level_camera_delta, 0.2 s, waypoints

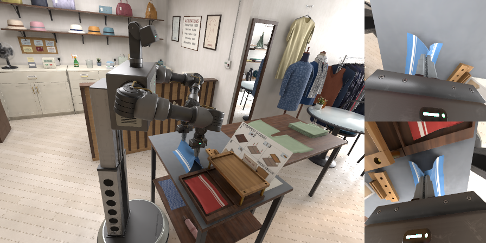R 157 735 984, 0 100 1, -90 1 -43, 2. L 73 737 1163, 1 100 -1, 90 0 43, 2. Base. Camera 854, 4 45 89, 100 -8 0

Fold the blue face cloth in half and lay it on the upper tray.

R500443500499500500499 L500443501500500501502 B500500500
